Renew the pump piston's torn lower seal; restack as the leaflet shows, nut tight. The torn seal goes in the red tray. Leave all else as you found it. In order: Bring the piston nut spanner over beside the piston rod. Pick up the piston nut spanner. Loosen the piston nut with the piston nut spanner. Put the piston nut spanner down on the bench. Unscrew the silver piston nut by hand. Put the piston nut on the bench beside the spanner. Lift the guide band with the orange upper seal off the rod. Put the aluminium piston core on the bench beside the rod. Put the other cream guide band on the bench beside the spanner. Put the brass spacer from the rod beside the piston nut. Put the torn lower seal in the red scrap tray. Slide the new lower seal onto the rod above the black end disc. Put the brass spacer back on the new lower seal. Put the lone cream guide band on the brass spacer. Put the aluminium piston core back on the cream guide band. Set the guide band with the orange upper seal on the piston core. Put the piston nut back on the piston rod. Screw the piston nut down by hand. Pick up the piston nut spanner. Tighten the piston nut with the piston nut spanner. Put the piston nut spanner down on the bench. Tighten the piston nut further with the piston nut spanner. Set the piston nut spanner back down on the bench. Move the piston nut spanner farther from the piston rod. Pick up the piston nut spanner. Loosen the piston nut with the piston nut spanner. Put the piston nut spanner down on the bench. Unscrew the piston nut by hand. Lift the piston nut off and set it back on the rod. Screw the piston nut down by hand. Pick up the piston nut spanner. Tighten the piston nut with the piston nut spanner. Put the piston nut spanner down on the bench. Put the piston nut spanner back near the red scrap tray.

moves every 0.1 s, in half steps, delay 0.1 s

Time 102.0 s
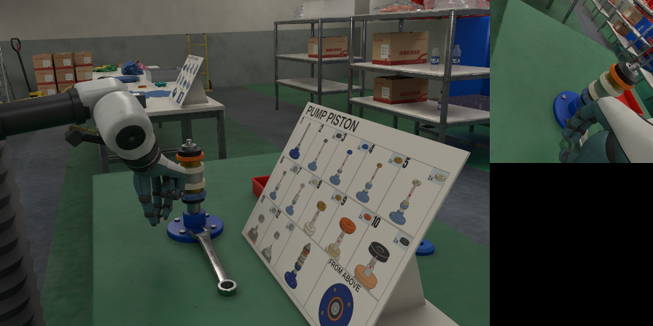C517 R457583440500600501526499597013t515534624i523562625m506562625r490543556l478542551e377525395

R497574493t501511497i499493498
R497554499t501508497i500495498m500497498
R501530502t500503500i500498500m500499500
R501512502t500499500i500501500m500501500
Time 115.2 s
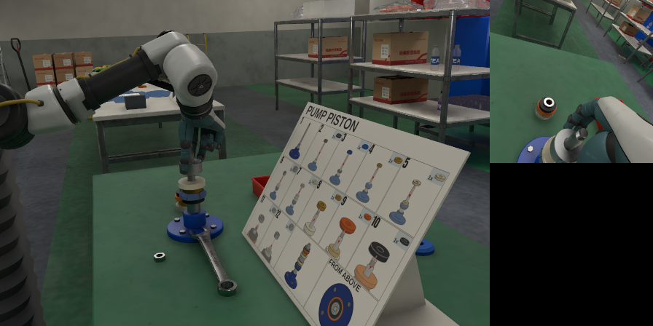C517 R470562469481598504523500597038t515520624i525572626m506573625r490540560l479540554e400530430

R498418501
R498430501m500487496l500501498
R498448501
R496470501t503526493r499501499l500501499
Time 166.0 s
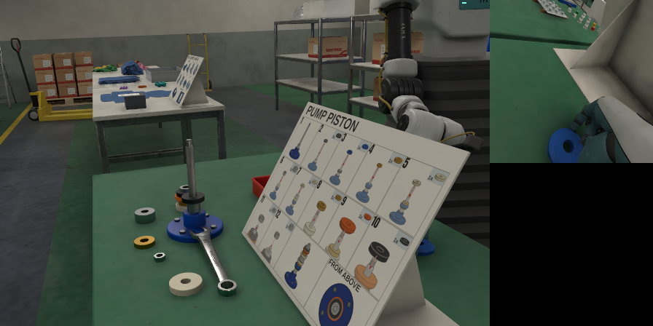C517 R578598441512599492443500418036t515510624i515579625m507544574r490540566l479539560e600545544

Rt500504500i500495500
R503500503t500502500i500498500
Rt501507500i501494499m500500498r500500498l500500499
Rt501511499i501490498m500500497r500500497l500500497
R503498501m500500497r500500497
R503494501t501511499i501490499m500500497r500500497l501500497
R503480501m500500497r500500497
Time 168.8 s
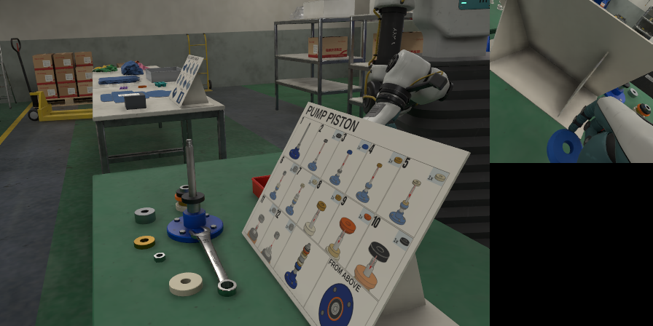C517 R565571472506599487409500458033t515513624i516576625m507545563r490543556l478541551e595550564

hold
hold
hold
hold
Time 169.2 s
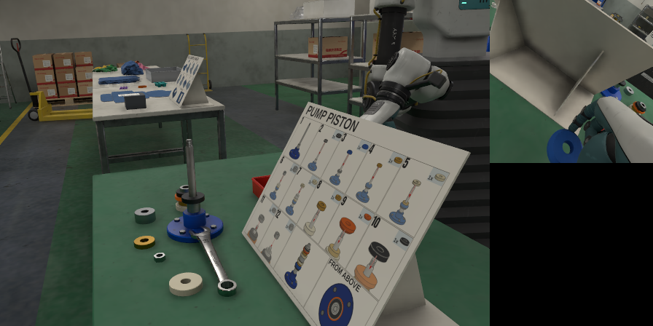C517 R565571472506599488409500459033t515513624i516576625m507545563r490543556l478541551e595550564

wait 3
B498500500
B492498501
B484496501
B475494502
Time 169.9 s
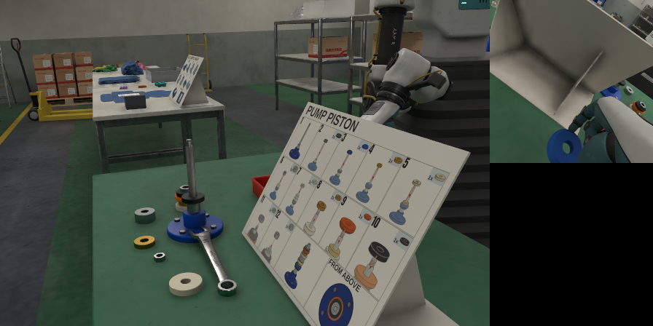C517 R565571473506599488409500458033t515513624i516576625m507545563r490543556l478541551e595550565

B466493502
B458491503
B451489503
B445488504
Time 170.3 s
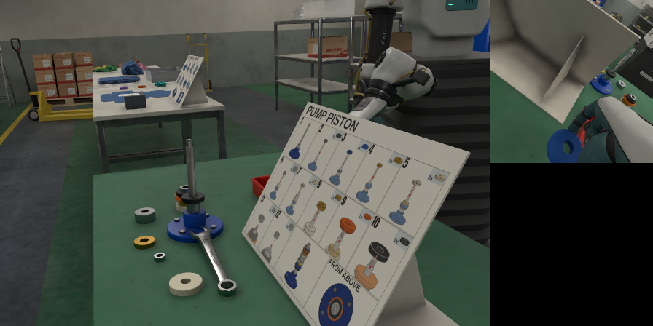C517 R562571488506599488409500458033t515513624i516576625m507545563r490543556l478541551e592550578

B440486504
B436485505
R503496501 B433485505
B432485505
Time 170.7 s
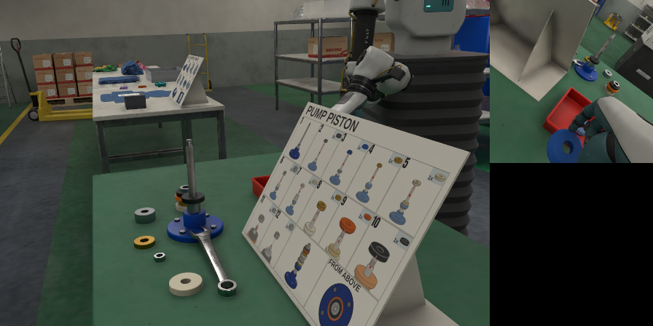C517 R557571515506599488410500456033t515513624i516576625m507545563r490543556l478541551e584550607

B431484505
B431484505
B432485505
B435486504
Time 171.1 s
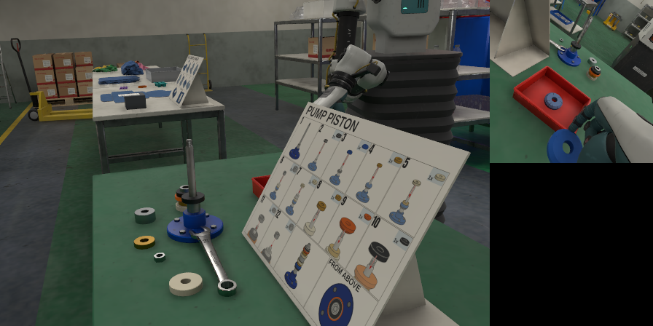C517 R552571538506599488411500455033t515513624i516576625m507545563r490543556l478541551e579550627

B439486504
B444487504
B450489504
B459491503
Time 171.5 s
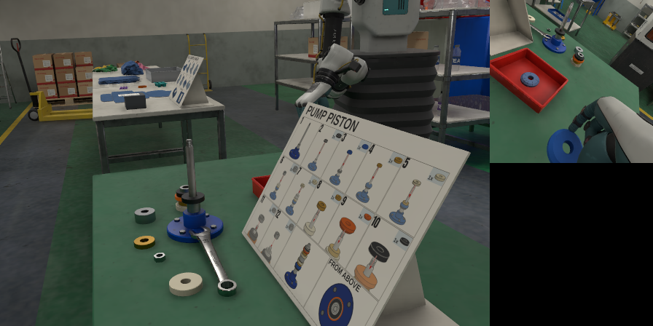C517 R545570564506599488411500454033t515513624i516576625m507545563r490543556l478541551e571550656

B466492502
B474494502
B482496501
B491498501
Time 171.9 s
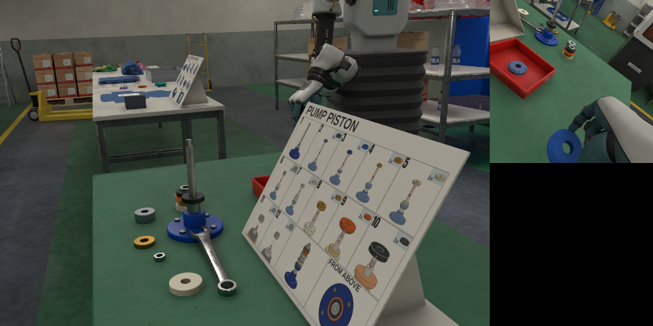C517 R543571574506599488411500454033t515513624i516576625m507545563r490543556l478541551e568550666

B496498502
B496496506
B491492512
B486487518
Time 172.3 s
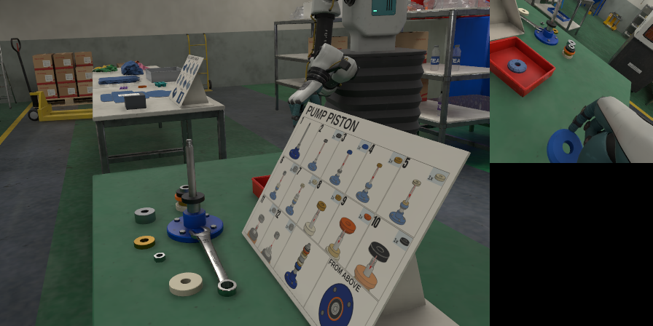C517 R543571574506599488412500453033t515513624i516576625m507545563r490543556l478541551e567550668

B482482524
B478478529
B475475534
B472472537
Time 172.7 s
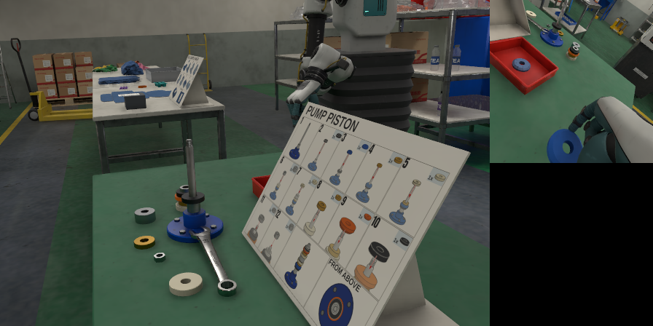C517 R542571577507599488415500447033t515513624i516576625m507545563r490543556l478541551e560550671

B470470541
B467467544
B466466546
B466464547
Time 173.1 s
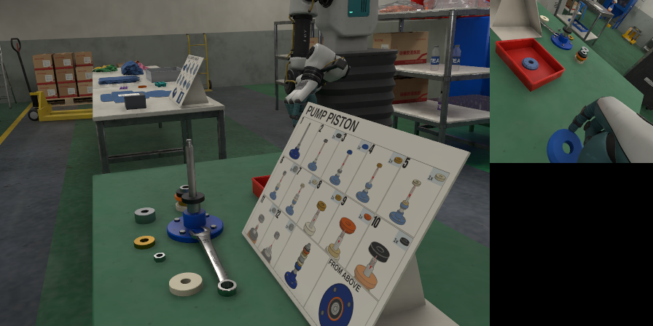C517 R542571579509599489422500437033t515513624i516576625m507545563r490543556l478541551e549550675

B465464548
B466465547
B466466546
B467466545
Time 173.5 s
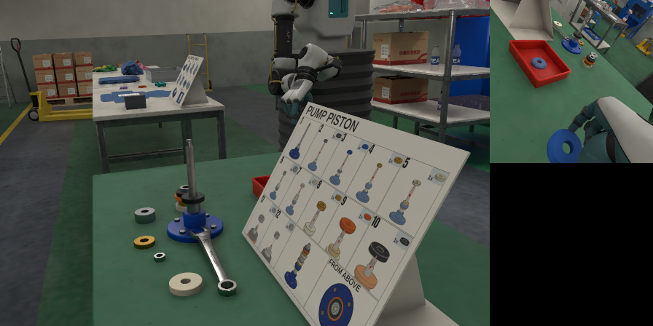C517 R541571582510599491432500427033t515513624i516576625m507545563r490543556l478541551e535550678

Rt502511499i500490499 B469468542
B471471539
B474474535
B477477531
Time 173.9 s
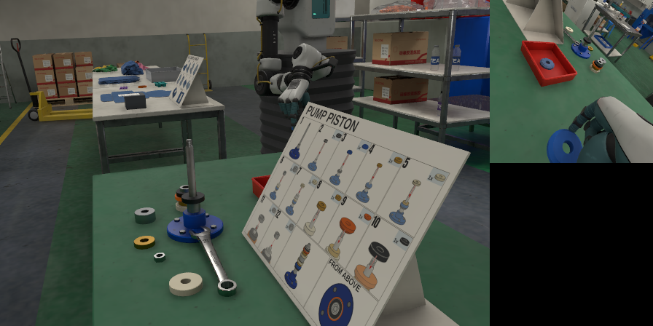C517 R539571585511599492441500420032t516513624i515576626m507545563r490543556l478541551e523550679

B481481526
B485485520
B489489514
B494494508
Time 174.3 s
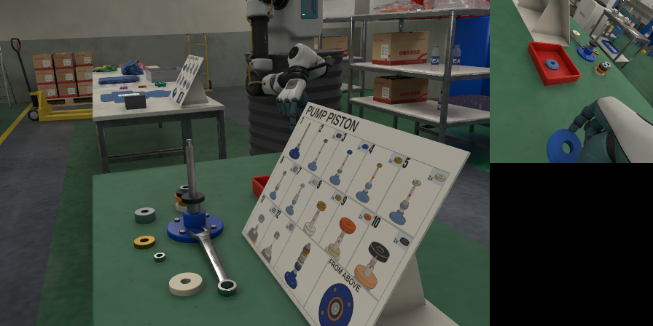C517 R539571586512599493446500416032t516513624i515576626m507545563r490543556l478541551e515550679

Rt499511499
B499499501
B498497502
B496495503
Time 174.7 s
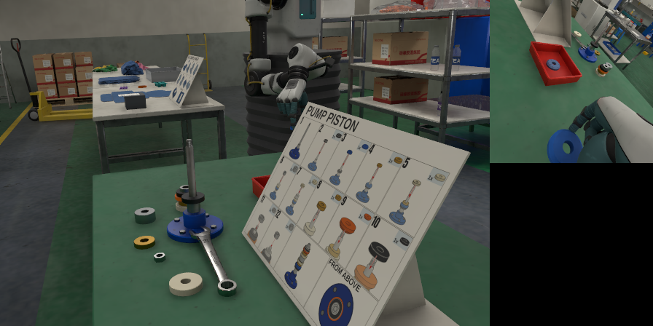C517 R539571586511599493447500415032t515513624i515576626m507545563r490543556l478541551e513550679

B494493504
B492492505
B491490507
B490488508
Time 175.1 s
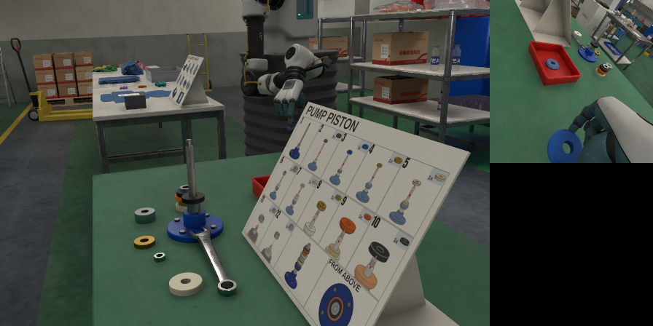C517 R536571586512599493448500414032t515513624i515576626m507545563r490543556l478541551e510550679

B489486509
B488485510
B486483511
B485481512
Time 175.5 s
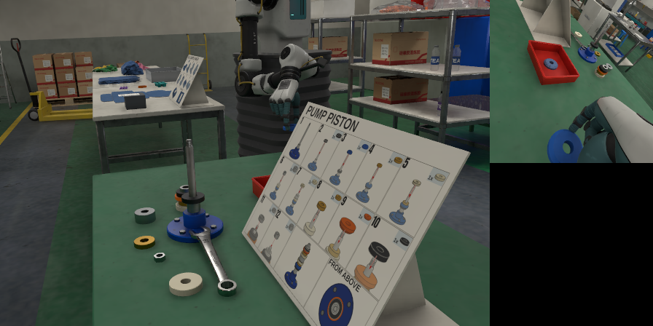C517 R533571586512599493451500413032t515513624i515576626m507545563r490543556l478541551e504550678

B483480513
B482478514
B481477515
B480475516
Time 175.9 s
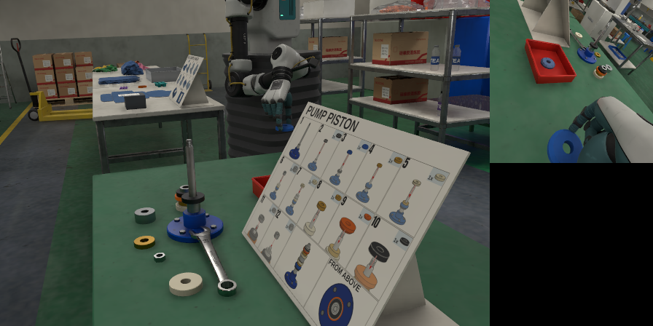C517 R527571587512599494454500411032t515513624i515576626m507545563r490543556l478541551e495550678

B479474517
B477472518
B476470519
B475469520
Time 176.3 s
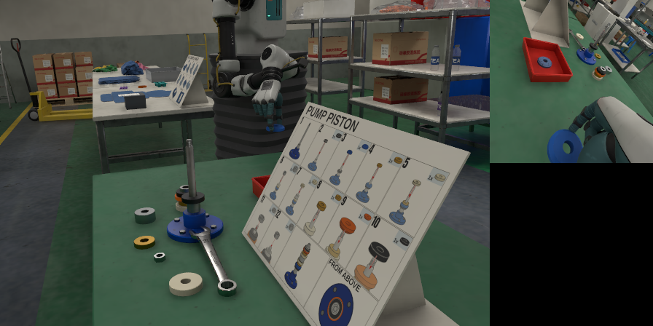C517 R519571586512599494459500409032t515513624i515576626m507545563r490543556l478541551e480550675

B474468521
B473467521
B473466521
B472465522
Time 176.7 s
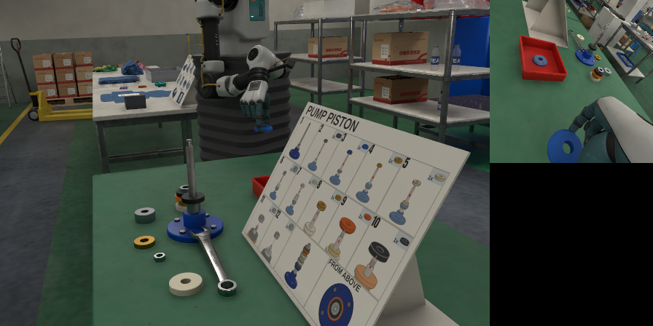C517 R511571586513599495464500407032t515513624i515576626m507545563r490543556l478541551e470550673

B471464523
B470463524
B470463524
B469462525
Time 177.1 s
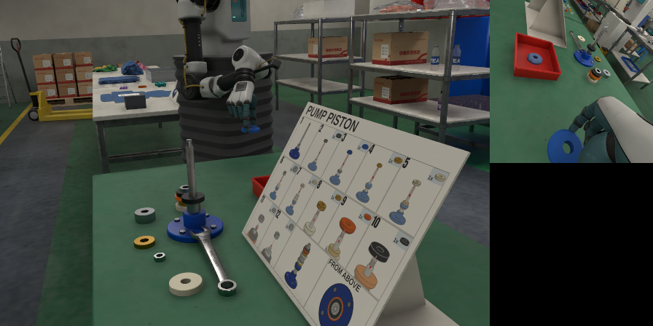C517 R501571585513599496470500405032t515513624i515576626m507545563r490543556l478541551e454550669

B469461525
B469460525
Rt499510499i502490498 B468459526
B468460526
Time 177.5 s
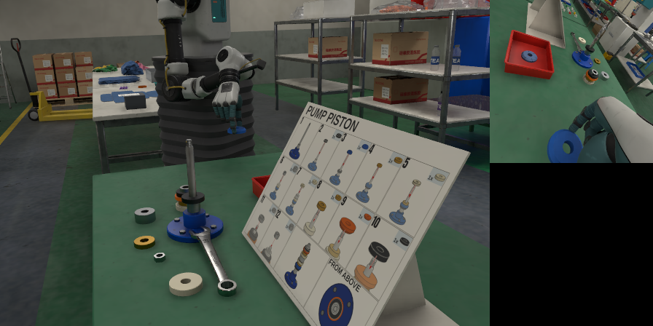C517 R490571583513599497477500403032t515513624i515576626m507545563r490543556l478541551e438550663

B467459527
B466459526
B466458526
B467459526
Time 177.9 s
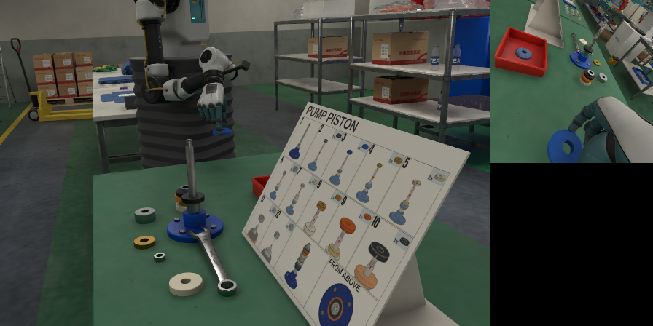C517 R479571580513599498484500401032t513513624i516576625m507545563r490543556l478541551e421550656

Rt502510499 B467458527
B467458527
B467459526
B467459526
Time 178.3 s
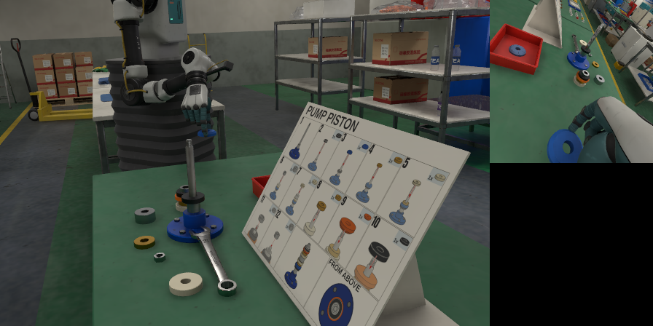C517 R467571575514599499493500400032t514513624i516576625m507545563r490543556l478541551e401550646

B468459526
B468460526
B468461525
B468460526
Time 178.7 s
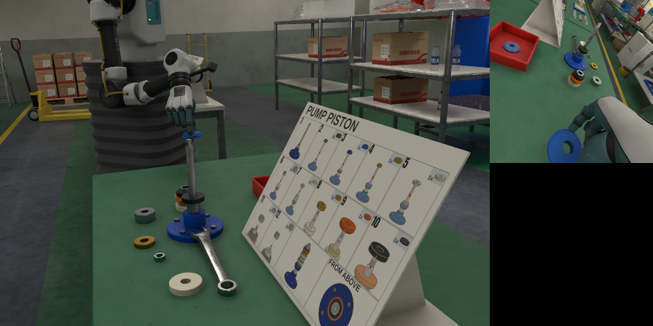C517 R458571571514599500499500400032t514513624i516576625m507545563r490543556l478541551e389550639

B469461525
B470462524
B471464523
B471464523
